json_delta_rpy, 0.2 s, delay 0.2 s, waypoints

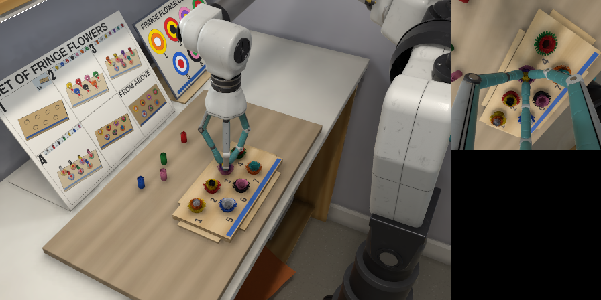R 391 -25 64, 0 0 -100, -100 -4 0, 11, tips 0 -12 199, 10 5 200, -11 6 200. Base. Camera 10 626 756, 38 -65 -66, -86 -51 0

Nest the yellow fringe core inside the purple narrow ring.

{"arm": {"position": {"x": -0.1, "y": 0.0, "z": 0.7}, "rotation": {"roll": -0.2, "pitch": 0.1, "yaw": -0.1}, "grip": 0.09, "thumb": {"thumb_x": 0.0, "thumb_y": -3.0, "thumb_z": 0.3}, "index": {"index_x": 2.2, "index_y": 1.3, "index_z": 0.4}, "middle": {"middle_x": -1.7, "middle_y": 1.1, "middle_z": 0.2}}, "base": {"forward": 0.0, "left": 0.3, "turn_left": 0.0}}
